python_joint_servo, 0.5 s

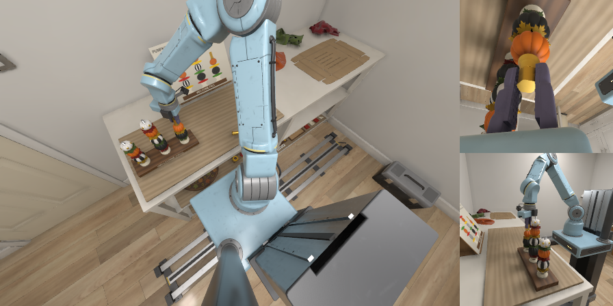R joints 33 32 60 121 -53 56 -93, 462 84 193, 0 0 -100, -79 -61 0, 17. Torso joints 554. Camera -8 147 702, 37 -27 -89, -58 -81 0
arm.servo_j([0.581, 0.565, 1.040, 2.107, -0.924, 0.980, -1.624])
arm.gripper.move(0.017)
torso.move(0.554)

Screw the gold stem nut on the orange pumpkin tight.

arm.servo_j([0.397, 0.462, 0.785, 2.103, -0.696, 0.878, -0.670])
arm.gripper.move(0.010)
